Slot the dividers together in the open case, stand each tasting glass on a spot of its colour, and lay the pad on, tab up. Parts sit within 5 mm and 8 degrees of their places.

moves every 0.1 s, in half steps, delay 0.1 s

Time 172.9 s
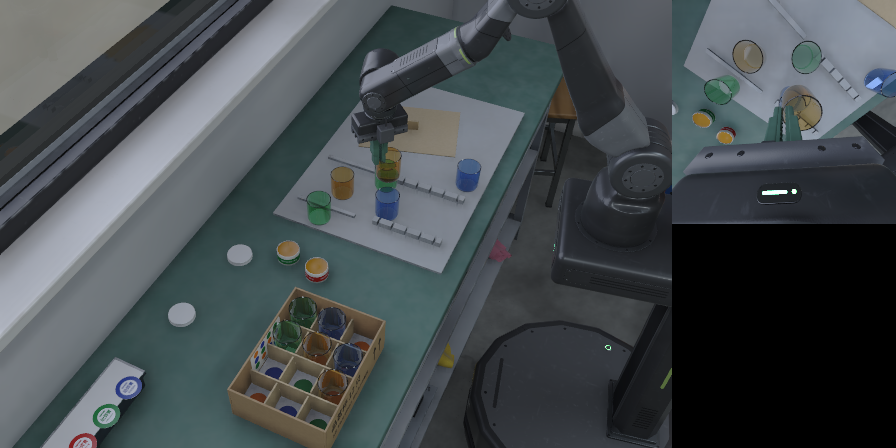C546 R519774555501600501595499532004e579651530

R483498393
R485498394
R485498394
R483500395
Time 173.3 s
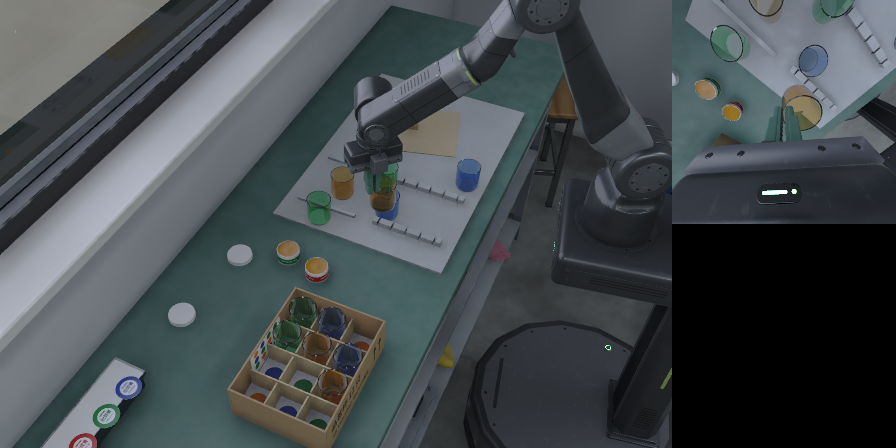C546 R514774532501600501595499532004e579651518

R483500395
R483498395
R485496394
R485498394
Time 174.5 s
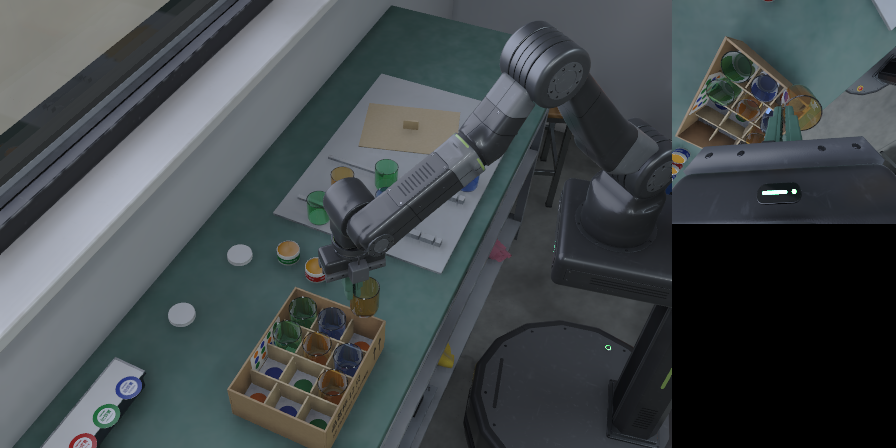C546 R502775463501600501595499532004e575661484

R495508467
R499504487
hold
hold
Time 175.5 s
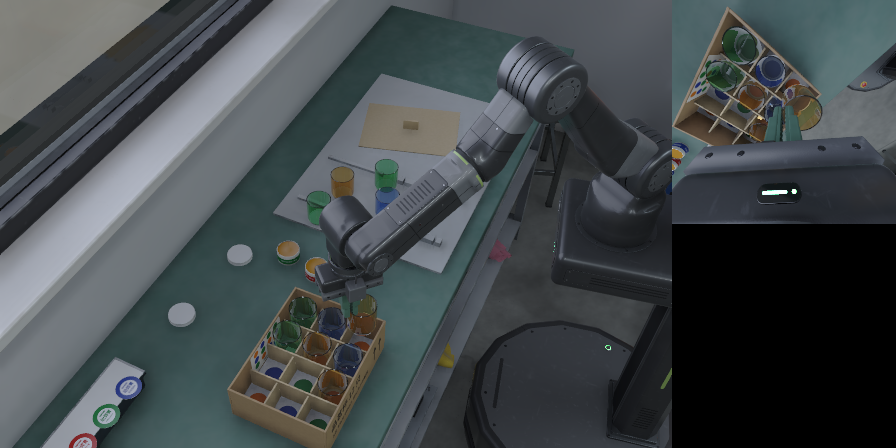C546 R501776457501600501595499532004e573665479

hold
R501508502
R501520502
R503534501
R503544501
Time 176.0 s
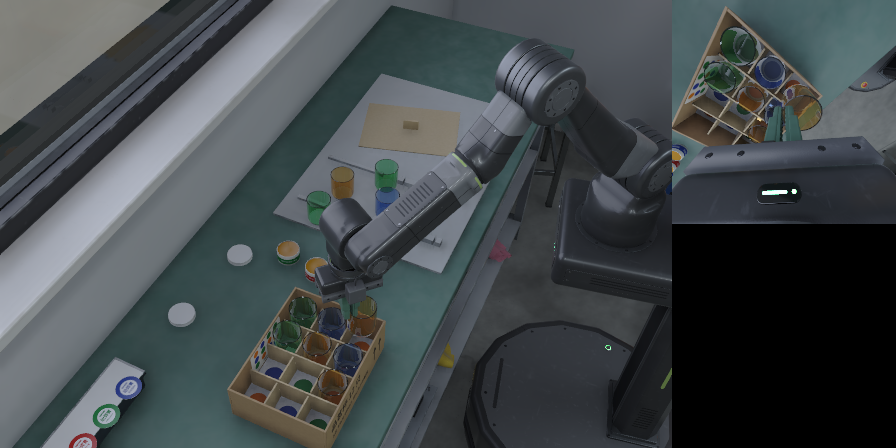C546 R501779457501600501595498532004e572666478

R503550501
R503550501
R503544503
R503536501
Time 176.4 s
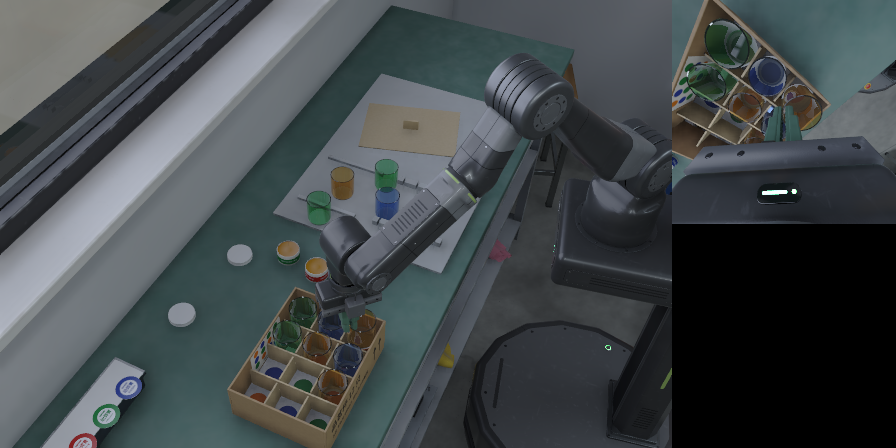C546 R501790457501600501595498532004e568671476

R503526501
R503516501
R503506501
hold
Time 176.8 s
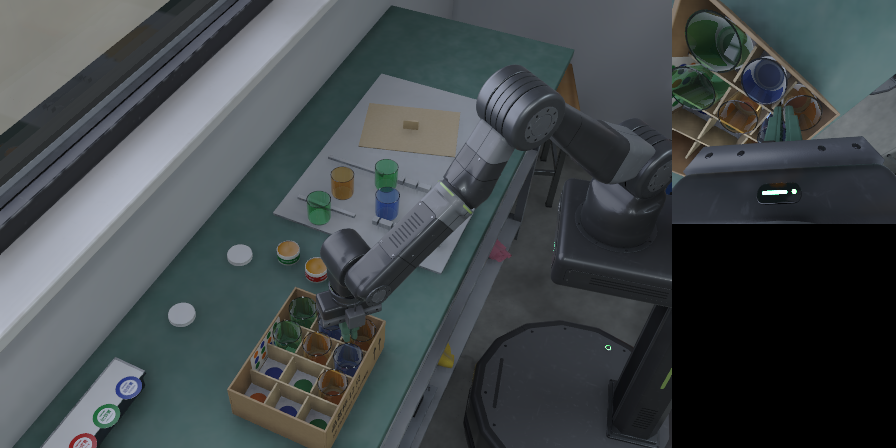C546 R501796457501600501595498532004e566675475

R503498501
hold
R503498501500500500510
R503498501500500500508
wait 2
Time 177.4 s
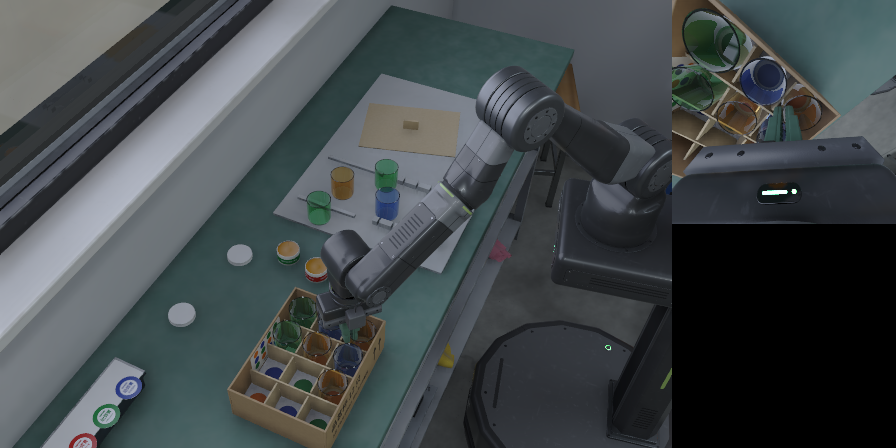C546 R501797457501600501595498532004e566675475

hold
hold
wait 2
R501488502
R501478502
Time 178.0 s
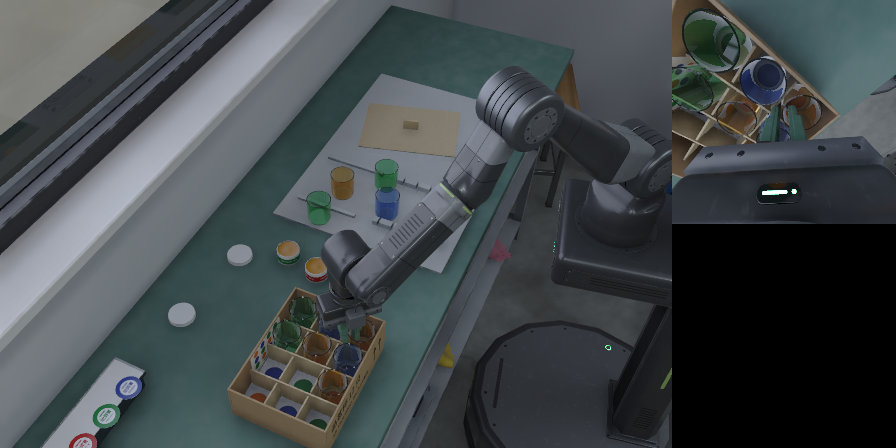C546 R501797457501600501595498532012e566675475

R503462501498500501500
R503454501499500503500
R503458501
R503472501
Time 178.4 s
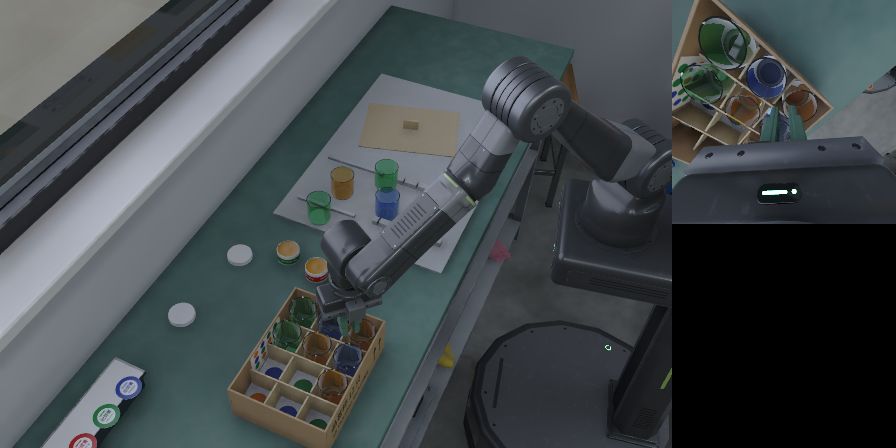C546 R501790457501600500595499532012e569671476

hold
R501496502
hold
hold
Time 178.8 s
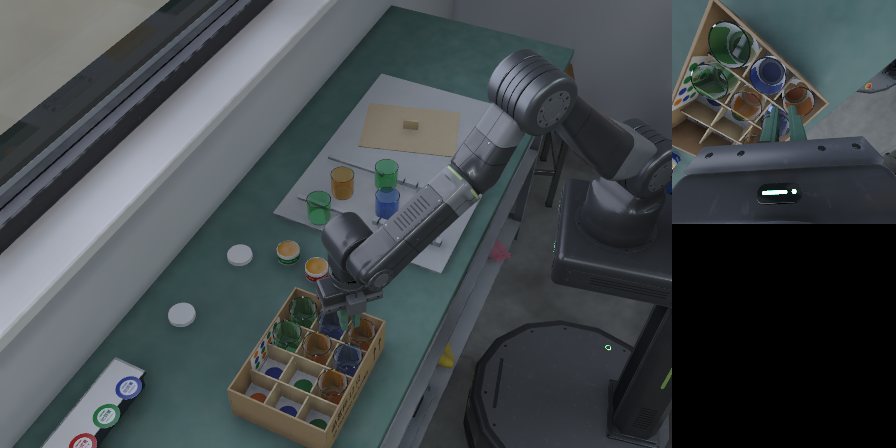C546 R501786457500600500595500532012e570669477

B500501500
B502509500
B505524500
R500500496 B508539500
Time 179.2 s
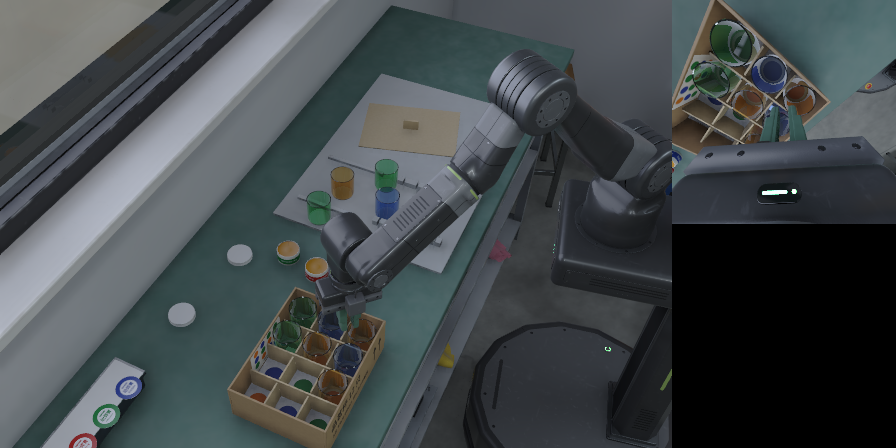C546 R500786455500600500595500532012e569669476

R500502494500500500500 B509546500
B508544500
B506533500
B503517500
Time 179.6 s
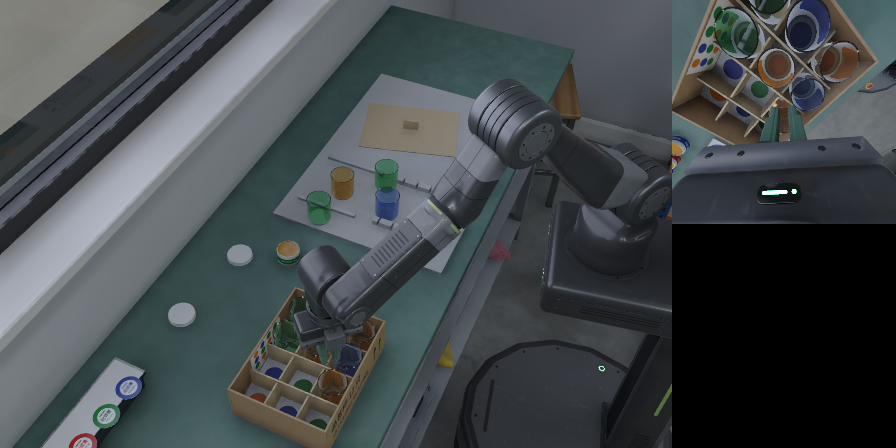C546 R491787437500600500595499532012e561669460

hold
hold
hold
hold
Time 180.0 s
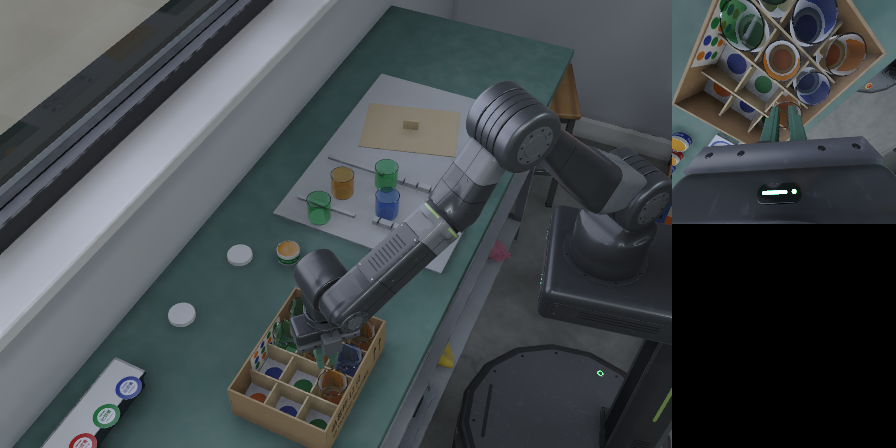C546 R490786436500600500595500532012e559669456

hold
hold
hold
R504498516
R505498533
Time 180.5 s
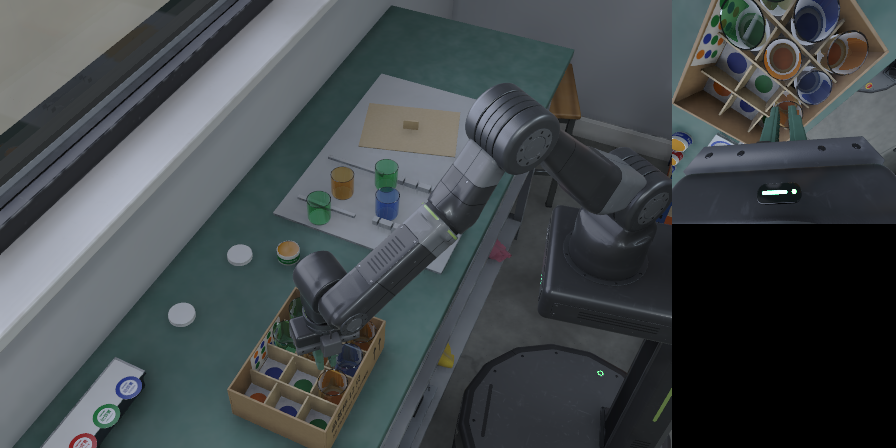C546 R490786436500600500595500532012e559669456

R508498562
R511498586
R513496602
R514498609
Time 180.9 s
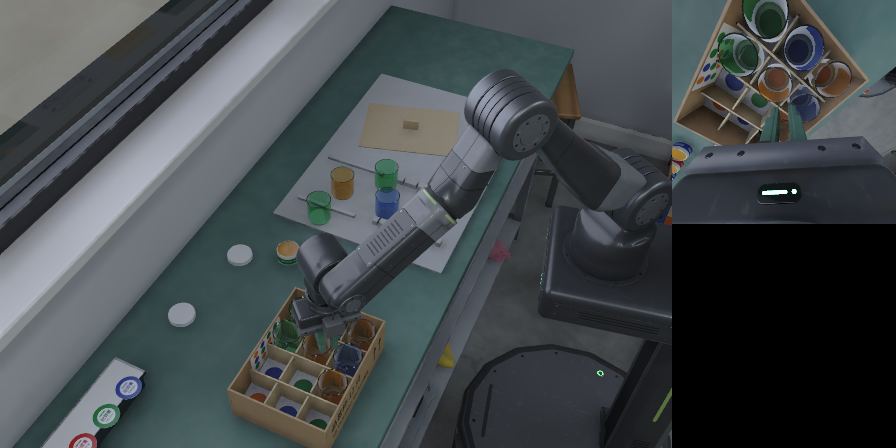C546 R491786448500600500595500532012e559666462

R515498612
R513498613500500500503
R513498613
R513498613
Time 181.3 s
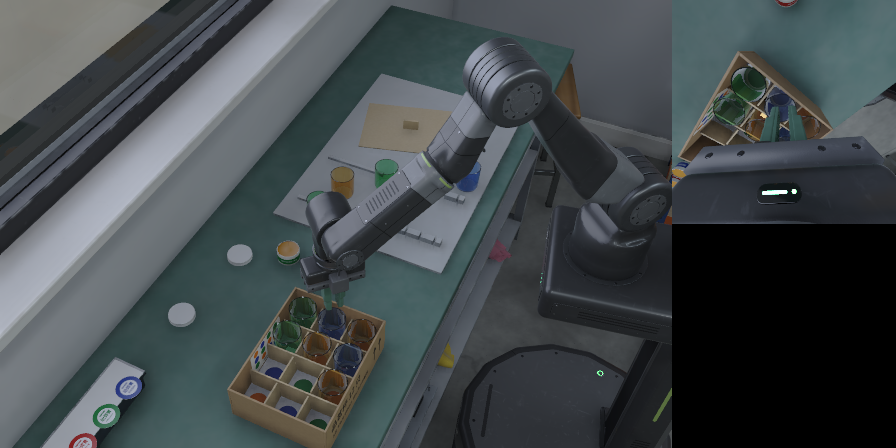C546 R494786472500600499595500532012e559661475

R513498613
R515498612
R515498612
R513498613
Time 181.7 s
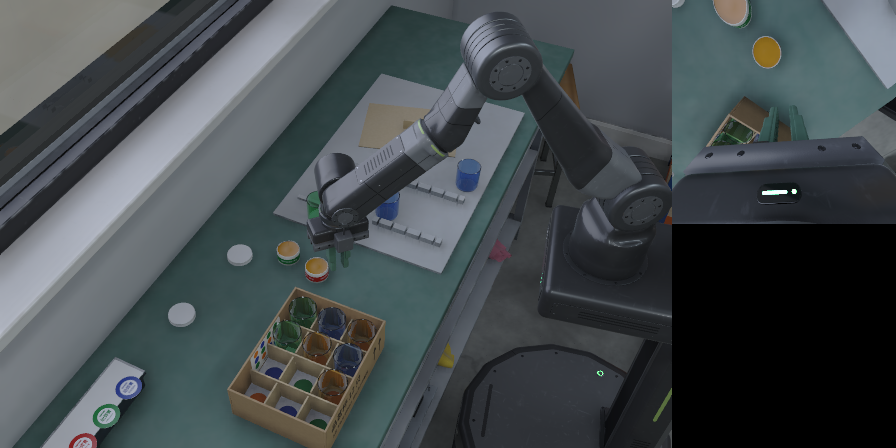C546 R497786496500600499595500532015e558659488

R513498613
R513498613
R513498611
R513498611503500501503
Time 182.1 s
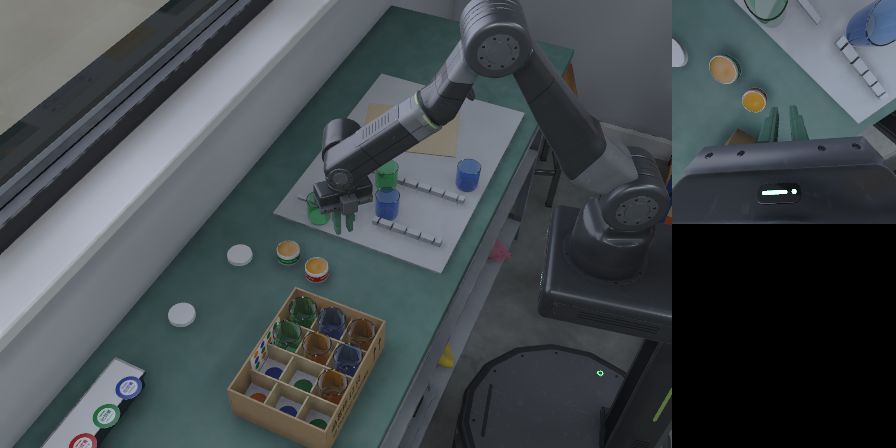C546 R500786521500600499595500532015e558659501

R513498611
R515500611
R515500611
R515500611
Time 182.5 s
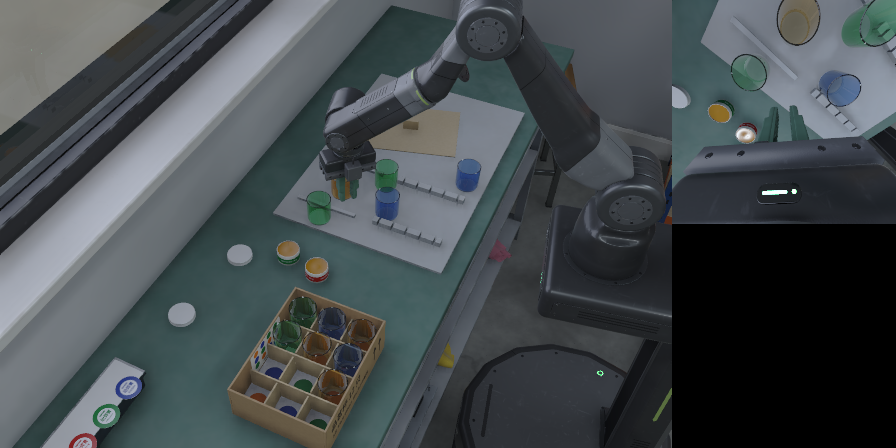C546 R502786545500600500595500532018e558660515

R512500605
R511504592
R508510563
R505514535
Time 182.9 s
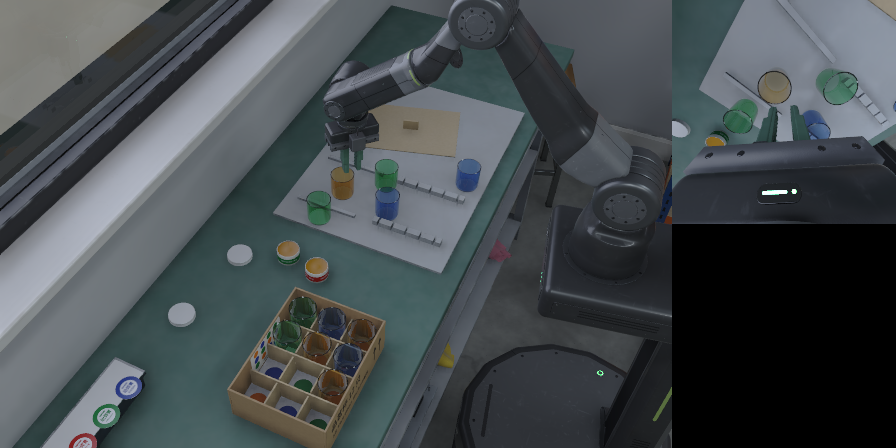C546 R505787568500600500595500532018e559664527

R503508512500500500500
R501502502
hold
hold
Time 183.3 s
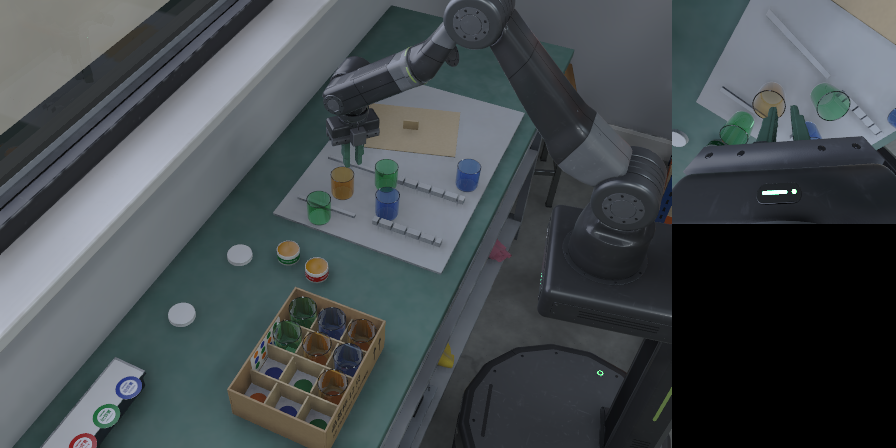C546 R505789573500600500595500532018e558666531

R502498499
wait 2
R503498497
hold
R501498497
hold
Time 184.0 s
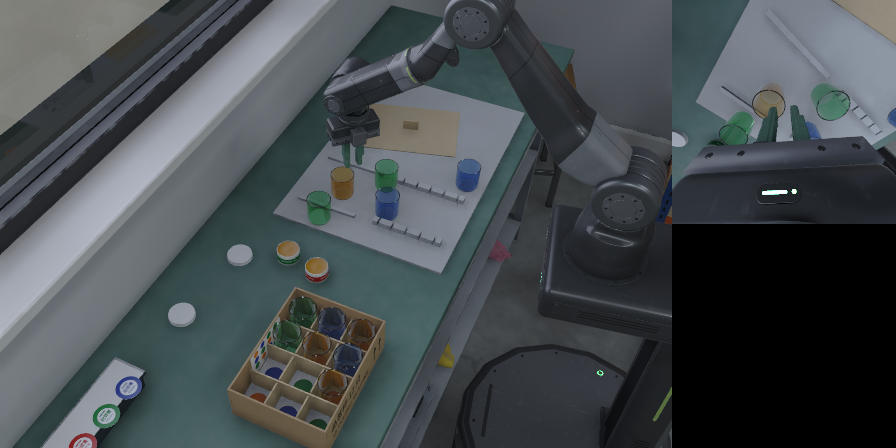C546 R505789573500600500595500532018e558666531

hold
R502506499
R502516499
R502530499
R500538500
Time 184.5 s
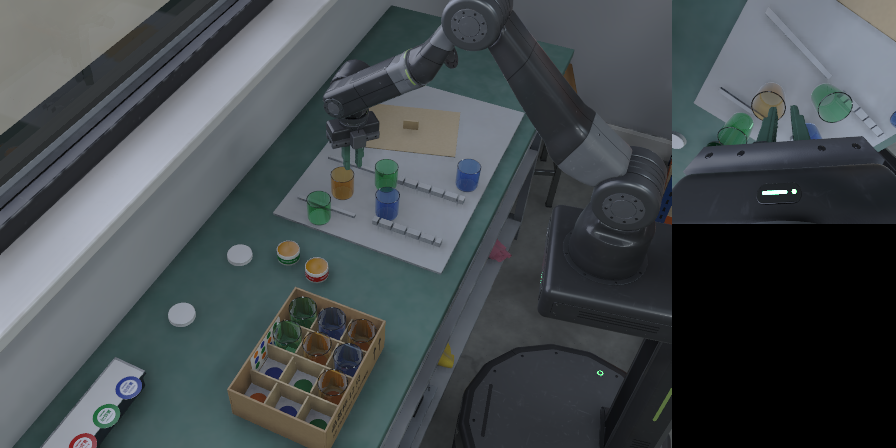C546 R505792573500600500595500532018e557667531

R502532499
R502520499
R502508499
hold
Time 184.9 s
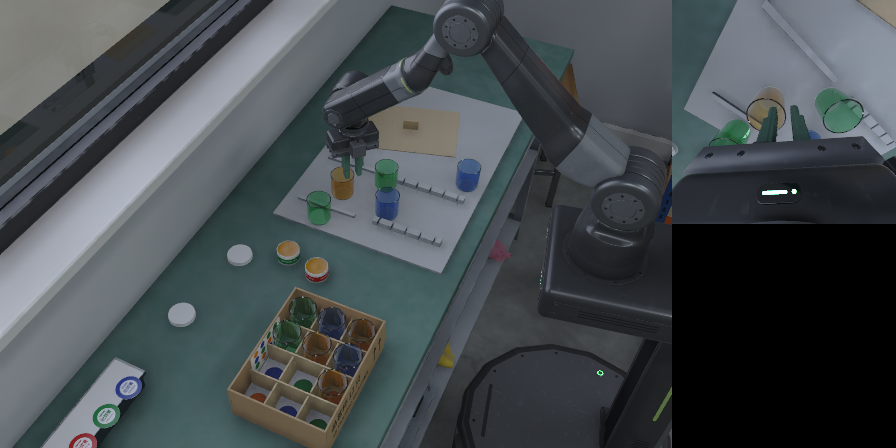C546 R505798573500600500595500532018e554671532

hold
R502498499500500500482
hold
hold
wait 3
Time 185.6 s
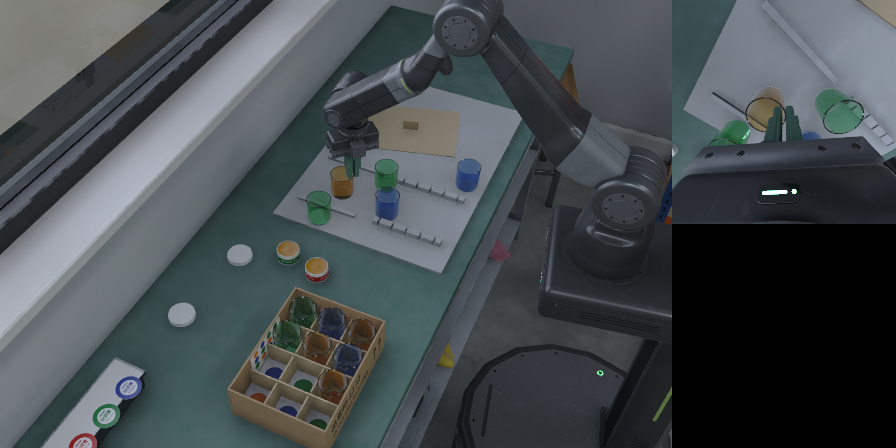C546 R505798573500600500595500532005e554671532

hold
hold
R501488497
R501470497
R501442497
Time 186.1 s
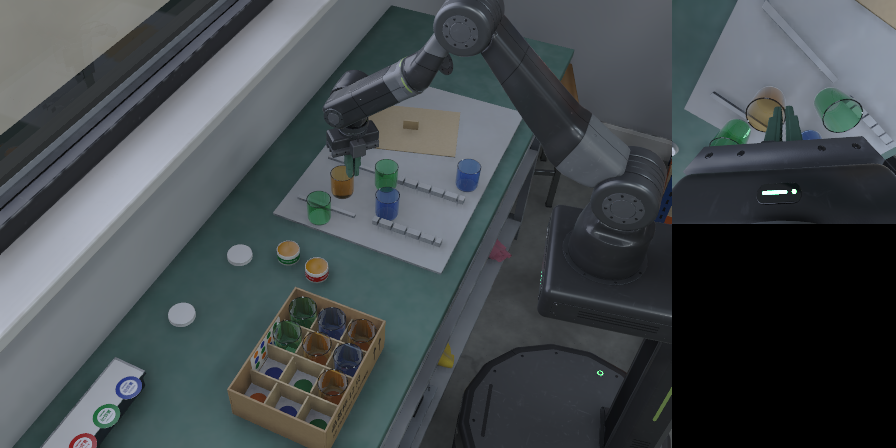C546 R505796573500600500595500532005e554671532

R500420494
R495414476
R488420455
R482444428
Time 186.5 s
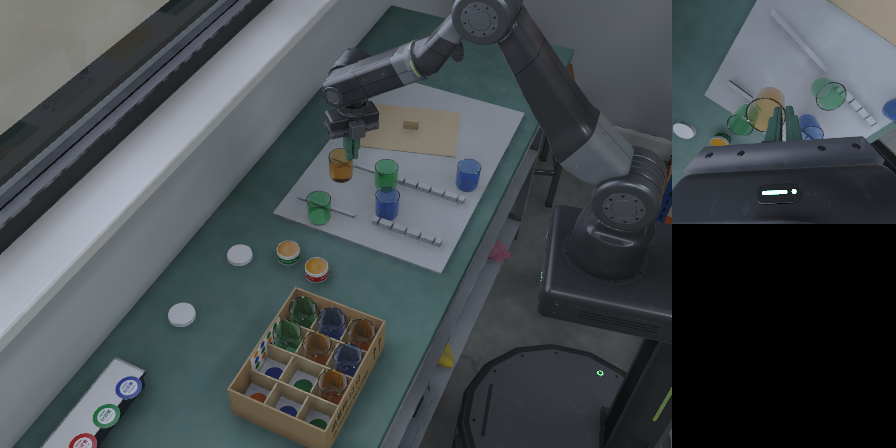C546 R504780570500600500595500532005e560663528

R476470408
R471488397
R471494395
R471498397
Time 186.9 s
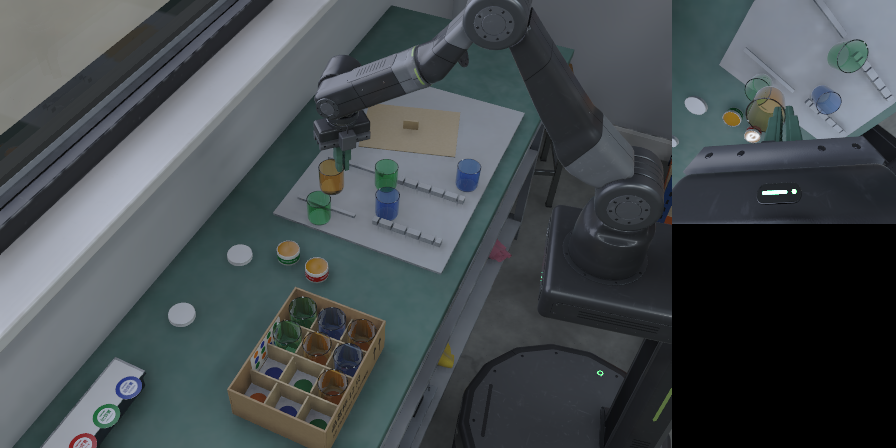C546 R498774550500600500595500532004e562658517

R471500397
R471500397
R473498396
R473498396
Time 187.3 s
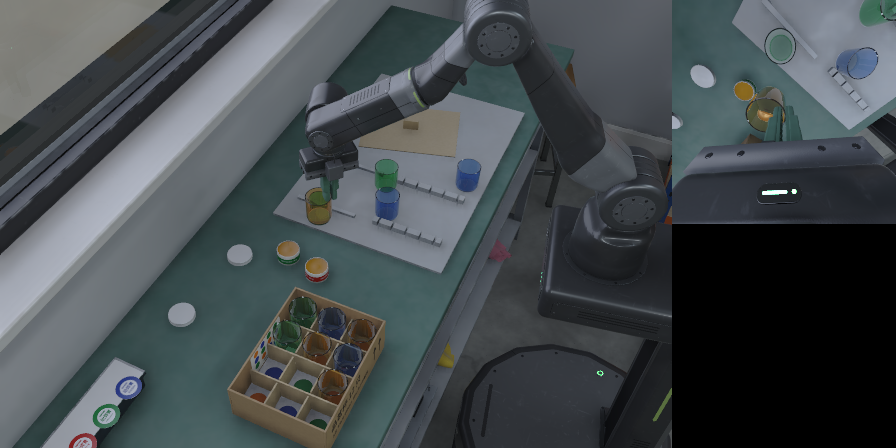C546 R492774527500600500595500532004e560657505

R471498397499500503500
R471498397
R471498397
R471498397
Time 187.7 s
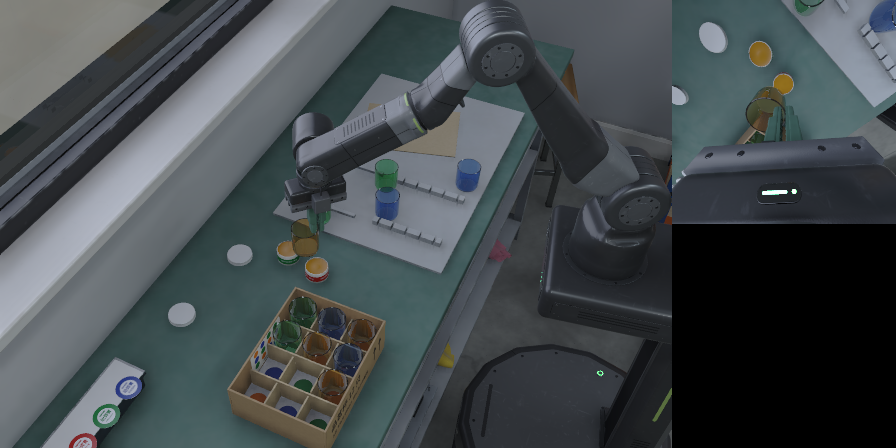C546 R485774505499600500595501532004e558659494

R471498397
R472498399
R472498399
R472498399
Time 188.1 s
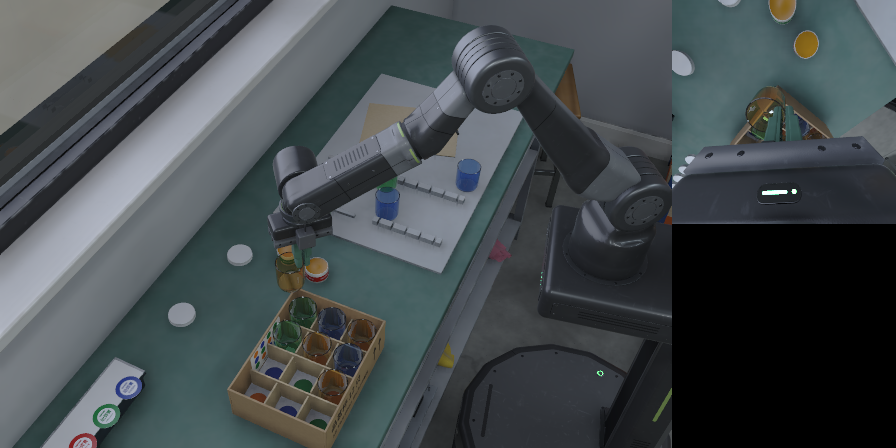C546 R478774482499600500595500532004e555663483

R474498398
R474498398
R471498397
R471496397
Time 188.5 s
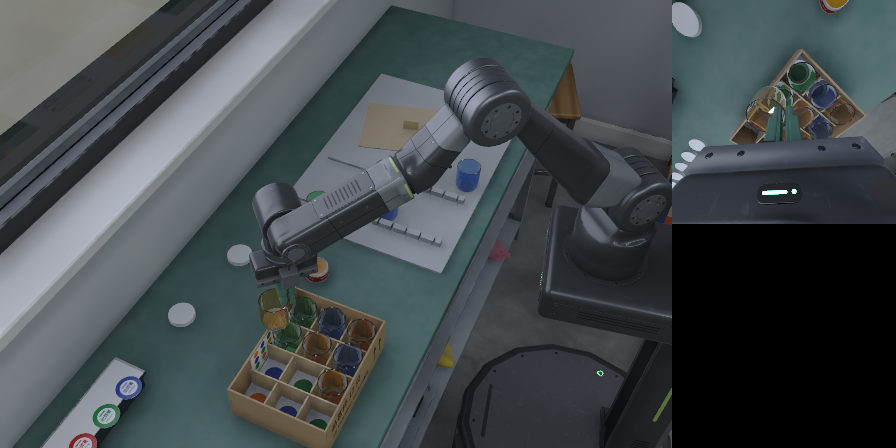C546 R471774460499600500595500532004e552669471

R473498401
R476500408
R478502418
R486506443
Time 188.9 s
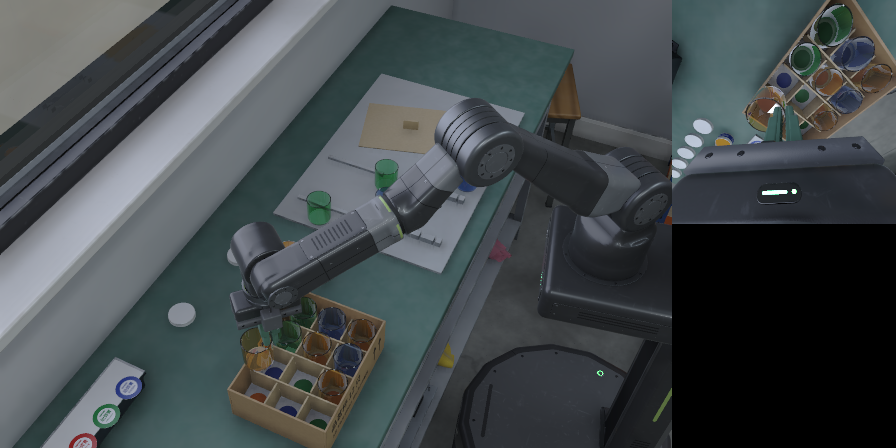C546 R465775438499600500595500532004e549678460

R494508468499500503500
R497504488
hold
hold
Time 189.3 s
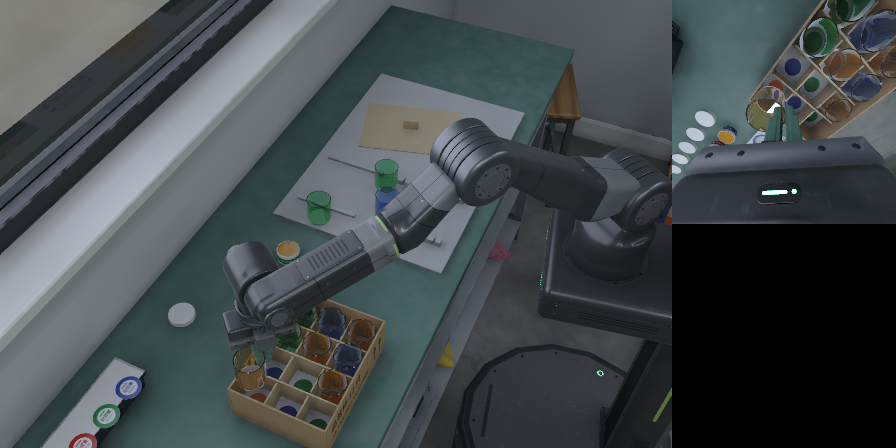C546 R463776432498600500595501532004e547684455

hold
hold
hold
R503496503
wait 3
R503508501
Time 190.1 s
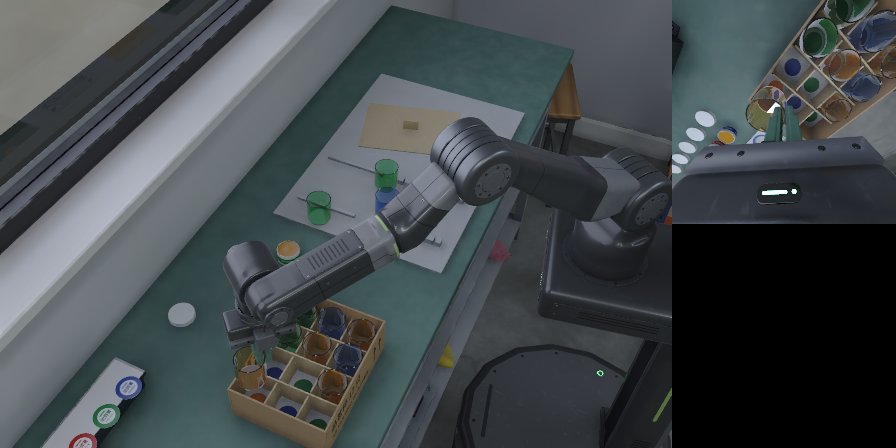C546 R463776432498600500595502532004e547684455

R503520503
R503534503
R503544501
R503550501
